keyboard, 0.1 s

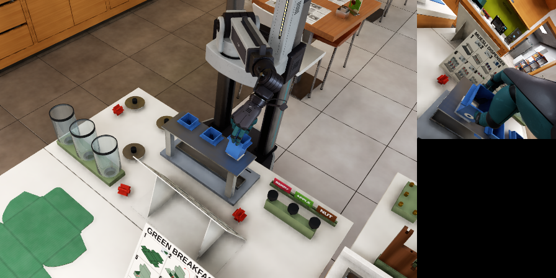R 177 1018 966, -15 99 -2, -63 -11 -77, 51, tips 15 13 122, 24 78 123, 6 78 123, -8 28 64, -17 31 56. Base. Camera 2067, 4 73 68, 100 -6 0

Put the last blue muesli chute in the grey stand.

> d2 s2 x15
